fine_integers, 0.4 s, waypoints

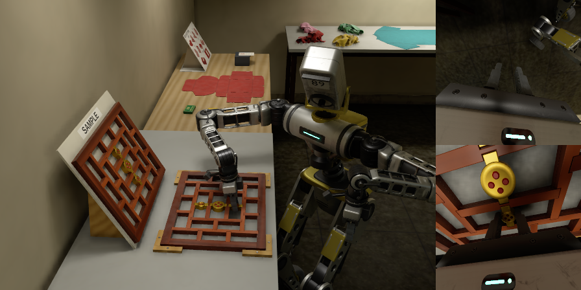R 393 -108 19, -12 13 -98, -71 -71 -1, 28. L 289 321 97, 0 0 -100, -92 -40 0, 29. Base. Camera 1312 918 1028, -56 -68 -48, -77 64 -2
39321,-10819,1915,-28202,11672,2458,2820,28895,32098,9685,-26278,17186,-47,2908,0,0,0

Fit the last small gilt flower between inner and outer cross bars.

39321,-10820,1715,-28202,11675,2455,4220,28920,32098,9683,-26282,17187,-38,2908,7,-4,-2
